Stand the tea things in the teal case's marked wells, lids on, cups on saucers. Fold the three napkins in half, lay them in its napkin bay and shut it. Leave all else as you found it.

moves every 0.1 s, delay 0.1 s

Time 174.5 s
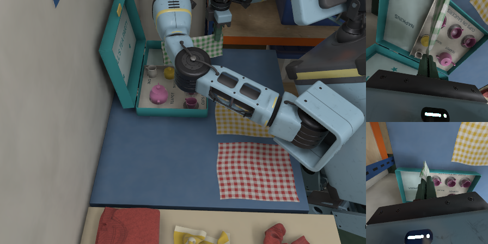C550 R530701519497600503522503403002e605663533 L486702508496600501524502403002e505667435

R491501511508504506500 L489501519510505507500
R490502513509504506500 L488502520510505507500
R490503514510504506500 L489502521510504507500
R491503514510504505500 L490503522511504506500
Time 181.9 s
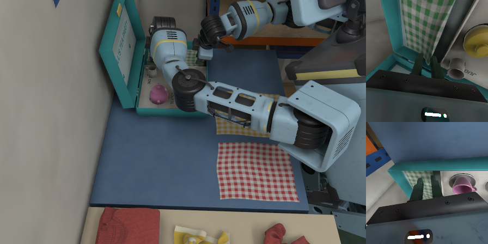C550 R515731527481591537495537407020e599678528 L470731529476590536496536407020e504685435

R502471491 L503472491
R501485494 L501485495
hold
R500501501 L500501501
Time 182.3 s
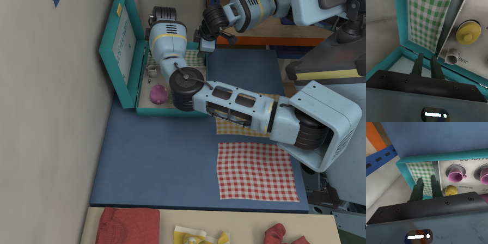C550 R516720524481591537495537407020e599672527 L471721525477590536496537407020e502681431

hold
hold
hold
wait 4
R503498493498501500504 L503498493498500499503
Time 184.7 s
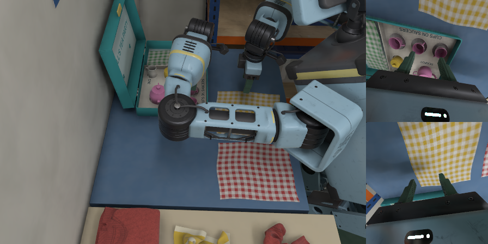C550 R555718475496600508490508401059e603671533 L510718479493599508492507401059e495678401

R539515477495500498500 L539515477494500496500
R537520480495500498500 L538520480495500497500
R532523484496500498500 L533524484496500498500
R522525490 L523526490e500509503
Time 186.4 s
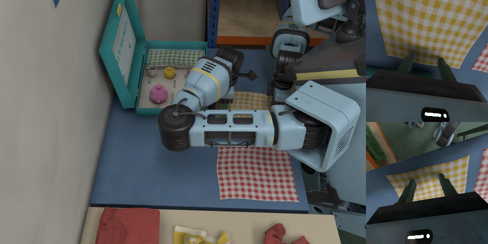C550 R579738462500600500490500400059e604685536 L534738466499600498492498400059e496687401

R500504500 L498503500
R500509500500499499500 L497507501501500501500
R500509500 L498508500
R500506500 L500506500
R501504500 L500504500
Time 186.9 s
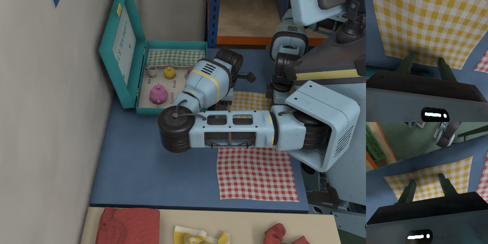C550 R579740463500600500491500400059e604686535 L533740466498600499493499400059e496688400

R501504500 L500504500
R501504500500500500500 L500504500500500500500
R501503500 L500503500
hold
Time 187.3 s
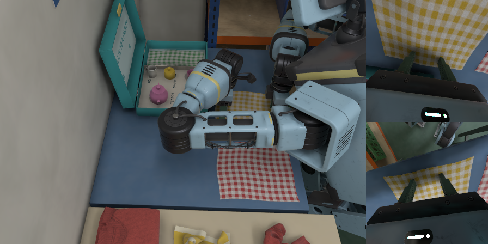C550 R579741463500600500491500400059e604686535 L533740466498600500493500400059e496688400

hold
hold
R501502500
hold
hold
L500502500
R501503500
R501503500500500500494 L500503500500500500494
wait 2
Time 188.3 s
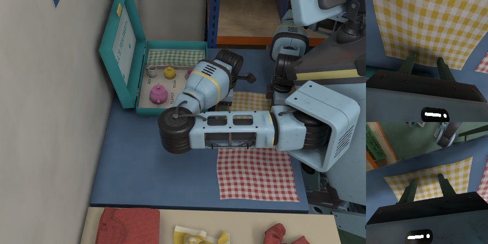C550 R579741462500600501491501400054e604686535 L533740466498600500493500400054e496688400

hold
R500502501500500499493 L500502500500501500493
hold
R500503500 L500503500
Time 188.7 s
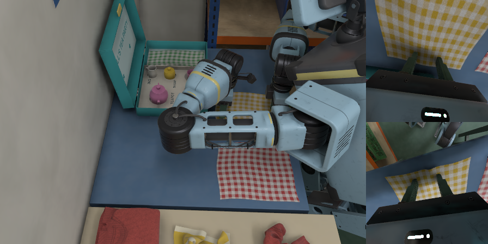C550 R579741463500600500491501400047e604686535 L533740466498600500492500400048e496688400

hold
R500503500500500500493 L500503500500500500493
hold
hold
hold
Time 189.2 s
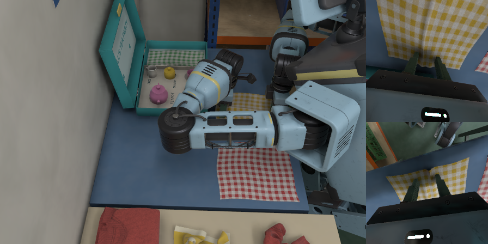C550 R579741462500600500491500400041e604686535 L533740466497600500492500400042e496688400

R500502500500500500493 L500503500500500499493
hold
L500502500500500500500
R500503501
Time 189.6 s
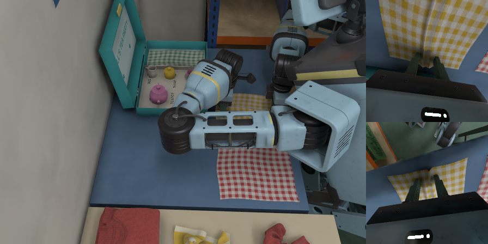C550 R579741462500600500491500400035e604686535 L533740466498600500492500400035e496688399

R500503501500500500494 L500503501500500500494
hold
L500503500
hold
R500503500500500500493 L500503500500500500493
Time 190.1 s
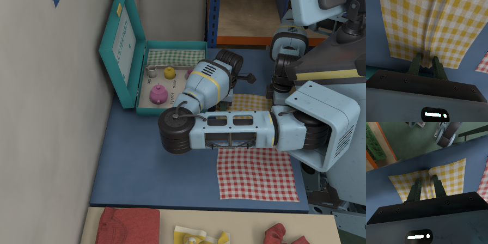C550 R579741463500600500491500400030e604686535 L533740466498600500492500400030e496688400

hold
hold
hold
R500502500500500500493 L500502500500500500493
hold
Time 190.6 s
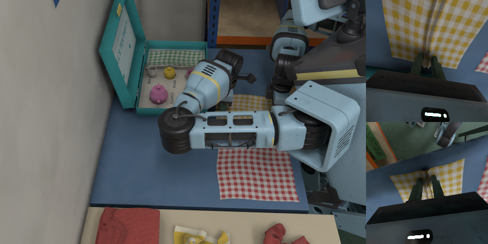C550 R579741462500600500491500400018e604686535 L533740466498600500492500400018e496688400

R501503501 L500503501
hold
R500503501500500499493 L500503500500500500493
hold
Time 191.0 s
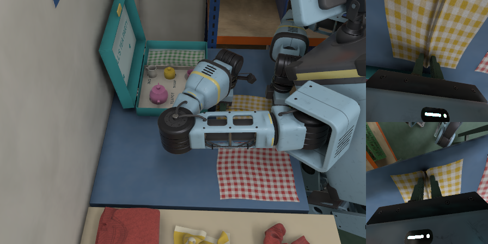C550 R579741462500600500491500400012e604686535 L533740466497600500492500400012e496688400

hold
hold
R500503500500500500496 L500502500500500499496
hold
R500502500500500500503 L500503501
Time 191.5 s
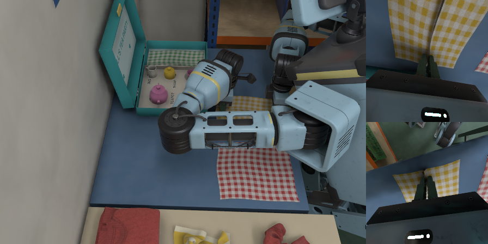C550 R579741463500600500491500400006e604686535 L533740466498600500492500400006e496688399

hold
R500503500500500500495 L500503500500500500495
hold
hold
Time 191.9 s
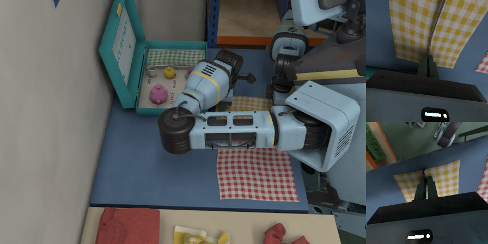C550 R579741462500600500491500400003e604686535 L533740466498600500492500400003e496688399

hold
L500502500
hold
L500503500
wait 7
R501497501500501500500 L500497500500501500500
R500490501 L500491500
R500482500500501500500 L500482501
R500476500 L500476500
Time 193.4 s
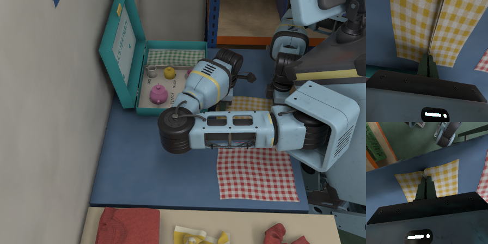C550 R579739463500600500490500400002e604685535 L533739466498600500492500400003e496687399

R499472500 L500471500
R498470500 L499469500
R497468501 L498468502
R496467502 L496468502e501482504
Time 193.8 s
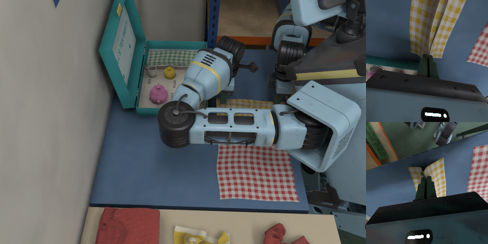C550 R579727463500600500490500401002e604679535 L533726466498600501492500400003e495682400

R493467504501500500500 L493468503e501480502
R490467505502500501500e502470497 L490468505
R487471506e504467498 L488471507501500500500
R485475508501499501500e505475499 L487476508502499501500
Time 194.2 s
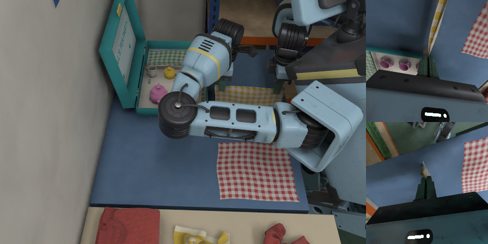C550 R576712464500600502490502401002e604669534 L530712467498600500491500400003e496674401

R483482510502499501500 L484483509
R481487512503500502500 L481488512502500501500
R477491515503500502500e504483498 L477491515503500502500
R474491518503500502500e504480496 L473491517504499502500
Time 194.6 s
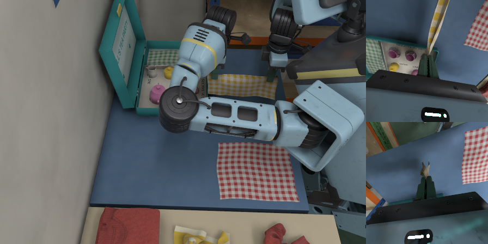C550 R569704468498600504491504401002e605661533 L524704471497600503492502400003e496671402

R472492520504500502500e503488498 L471492519504499503500
R471494522504499502500 L470493522504500503500
R471496523504499502500 L472495523504500503500
R473497523504500502500 L473498523505500503500
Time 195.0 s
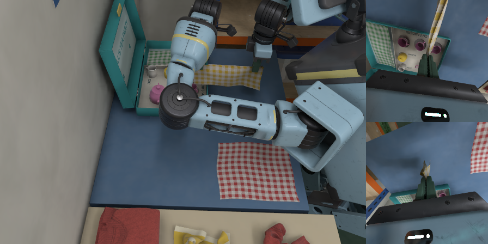C550 R557700477496599509491509401002e606655532 L512700480494600508492507401003e496670405

R475498523505500502500 L475499523505499503500
R477500524505499501500 L477500523505499503500
R479501525506499501500 L478501524506499503500
R479502525506500502500 L479501525507499503500e502498511
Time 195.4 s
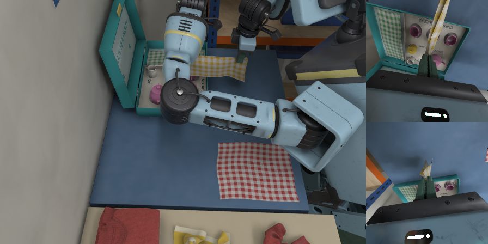C550 R546700487494599516492515401002e605655530 L501700490491599514493513401003e497671410

R479501526506499502500 L479501526507499503500
R480502527506499502500 L480502527507499503500
R481504528506499501500 L481504527507499502500
R481503529507499501500 L481502528507499502500
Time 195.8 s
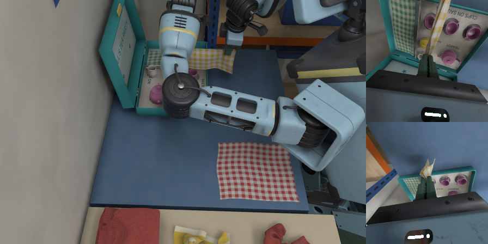C550 R537700498492597524492523403002e605655529 L492701501487596523494523403003e498671415

R482503529507499501500 L482503529507499503500
R483503529507499502500 L483503529508499503500
R484503530507499502500 L484503529508499502500
R485503530507499501500 L485503529508499502500
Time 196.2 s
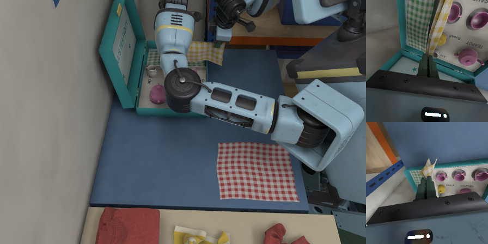C550 R529702511490594533493533406002e603656527 L484702514484593533494532406003e499673422

R486504529507499501500 L486503529508499502500
R487504529507499501500 L487504529508499502500e505502515
R488505530508499501500e497512500 L487504529508498502500
R488505530508499501500e496517501 L488504529508498502500
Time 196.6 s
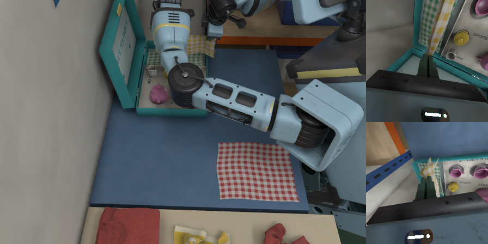C550 R523703524488590542494542409002e602658526 L478704526482589543495543410003e502675430

R489505531508499501500e497513501 L489504530509499502500
R490507530508499501500e497510500 L489507530509499502500
R491506527507499501500 L491506527508499501500
R493506523506499501500 L493505522507499501500
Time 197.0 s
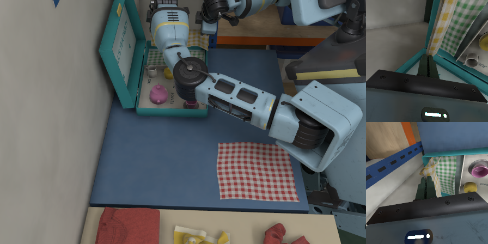C550 R518706538487584552495552415002e600663526 L473706539479582553496553415003e506677438

R495503518505499501500 L495503517505499501500
R497503512503499500500 L496503512504499501500
R499501506 L498501506
R500501502
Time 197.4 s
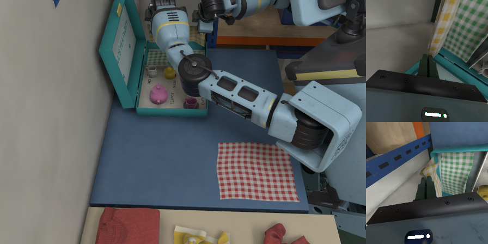C550 R516708546485580558496558419002e600665526 L471708547478578559496560420003e509679444

hold
R500500500
hold
hold
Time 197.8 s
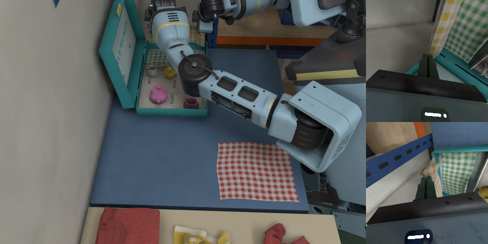C550 R516708546485580558496558419002e600666526 L471708548478577559496560420003e509679444

hold
hold
hold
hold
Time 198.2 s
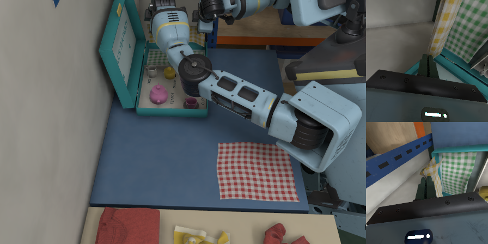C550 R516708546485580558496558419002e600666526 L471708547478577559496560420003e509679444

hold
hold
hold
R500502499 L499503501500499500500
R499505499 L499505500
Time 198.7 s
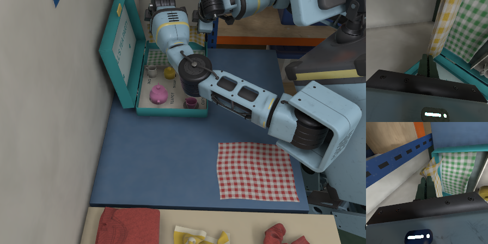C550 R516708546485580558496558419002e600666526 L471708547478577559496560420003e509679444

R499509499 L499508500
R499512500 L498510500
R499513502 L499513503
R500514505 L499514506
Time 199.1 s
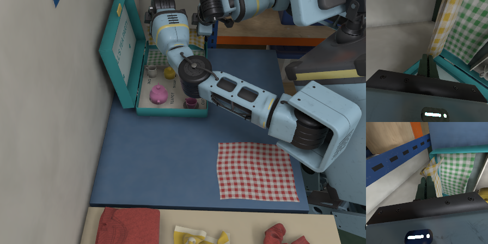C550 R515711546485580558496558419002e599667526 L470711548477577559497560420003e509681444

R501514507501500500500 L500514507
R501514507 L500513506
R500512500499500500500 L499513500499500501500
R500510493497500500500 L499511493498500501500
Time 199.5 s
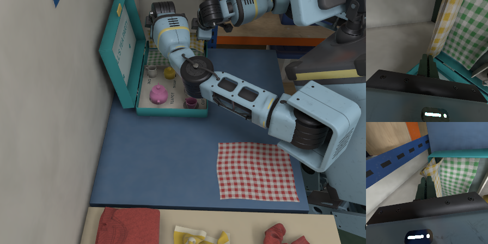C550 R515718549485580559496559419002e599671527 L470718550477578559497560420003e511684446

R500510488496500500500 L499510487496500500500
R500510485495500500500 L500510486495500500500
R499510485495500500500 L499510486494500500500
R499510487496500500500 L499511487494500500500
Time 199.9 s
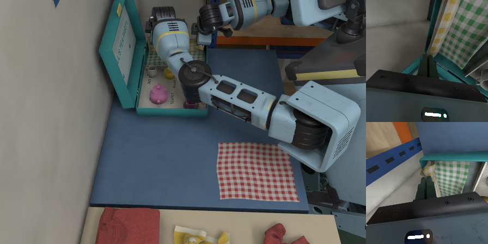C550 R515722544485583554496554416002e599673527 L470722546477580555496556417003e509686443

R500511488495500501500 L499512488494499500500
R500512488494500501500 L499512488494499500500
R500512489494500500500 L500512488494500500500e498499496
R500512488495500500500e498510499 L500513488494500500500
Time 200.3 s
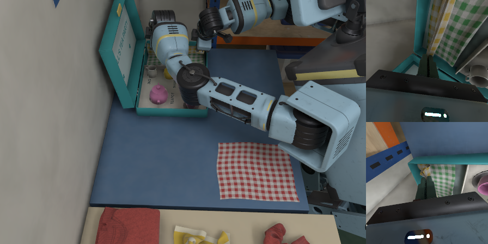C550 R515727539484587547495547412002e599675527 L470727540476585547497548412003e508686442

R500512489496500500500 L499512489495500500500
R500512490496500500500 L499513490495500500500
R499510491496500500500 L499511491495500501500
R500510492497500500500 L499509493496500501500
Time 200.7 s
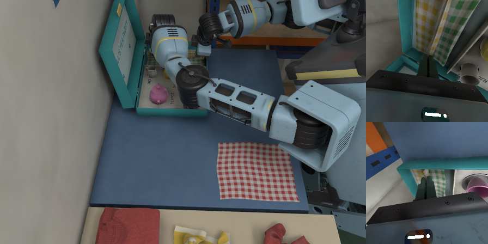C550 R515732534484590541495541409002e599679527 L470732536477588541497541409003e507687440

R500508494498500500500 L499507495497500500500
R500505497498500500500 L500506496498500500500
hold
R500501500
